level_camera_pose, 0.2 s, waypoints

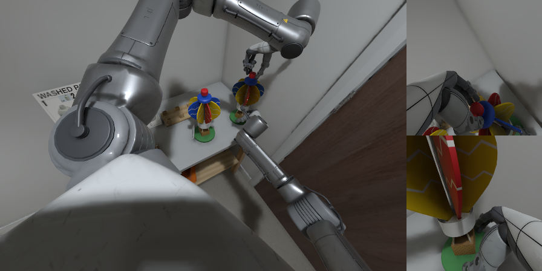R 227 569 548, -36 73 57, 84 -1 54, 70, tips 12 10 134, 26 95 136, 10 97 135, -11 44 70. L 219 319 570, 0 100 0, 55 0 -84, 31, tips 15 -27 134, 26 -74 136, 7 -74 135, -11 -44 71. Base. Head 43 54. Camera 1361, 0 81 59, 100 0 0
R557642387464573557584499554070t500500500i500500500m500500500r500500500 L555580393500600500555500416031t500500500i500500500m500500500r500500500 B500500500 E500500

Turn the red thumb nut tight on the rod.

R557646387465574557584499554072t500497500m497498501 L555580393499600500555501416027t500497500i500505500m500503500r500500499
